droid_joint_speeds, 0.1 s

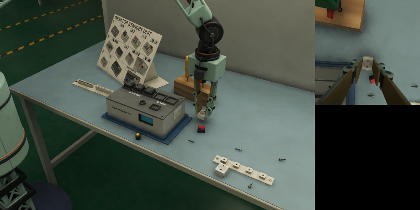R joints 52 55 90 0 35 -48, 563 -687 55, 1 -1 -100, -7 -100 1, 32. Torso joints 187. Base. Camera -357 -1098 759, 68 47 -56, 56 -83 -2

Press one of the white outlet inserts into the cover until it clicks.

[-0.01, -0.13, -0.04, 0.00, 0.23, 0.69, 1.00, 0.000, 0.000, 0.000, 0.00]
